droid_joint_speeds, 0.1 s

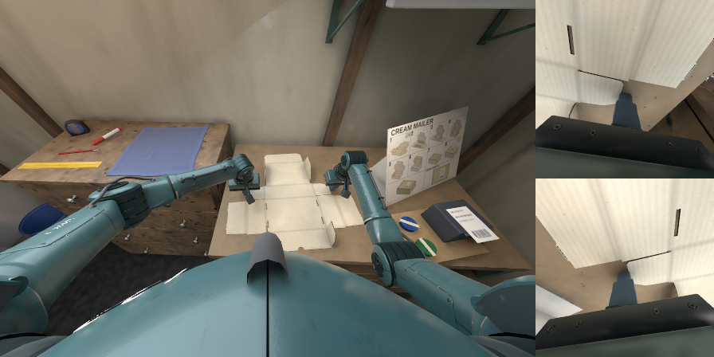R joints 31 9 -6 67 11 -83 -2, 571 -272 15, 24 0 -97, -6 100 -1, 0. L joints 57 17 -82 68 48 -71 61, 548 89 14, 24 4 -97, -10 100 2, 0. Torso joints 479. Base. Head 0 49. Camera 106 0 604, 66 0 -75, 0 -100 0

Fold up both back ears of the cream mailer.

[-0.17, -0.04, 0.02, 0.30, -0.12, -0.12, 0.28, 1.00, 0.05, -0.02, 0.03, -0.16, 0.08, 0.14, -0.39, 1.00, 0.000, 0.000, 0.000, 0.00, 0.00, 0.00]
